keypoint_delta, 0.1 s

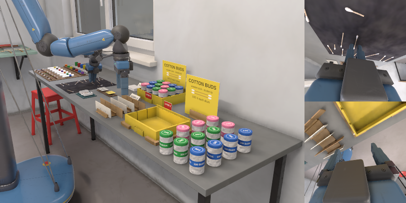R -128 349 1194, 0 100 0, 28 0 -96, 94. L -397 483 1870, -25 91 34, -81 0 -58, 13. Base. Camera 511, 0 32 95, 100 1 0

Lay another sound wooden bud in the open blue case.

R500500500 L500508500501499501501499501 B500500500
